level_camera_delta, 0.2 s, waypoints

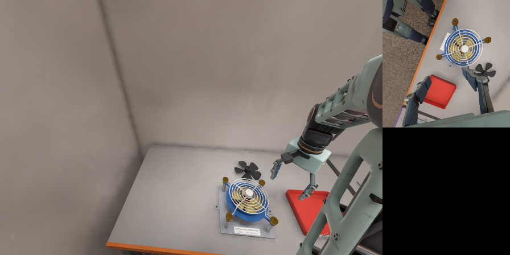R 349 499 340, 0 100 -1, -59 1 81, 92. Base. Camera 1574, 0 59 81, 100 0 0

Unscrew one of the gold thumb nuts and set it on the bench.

R496518488500554500467 B500500500
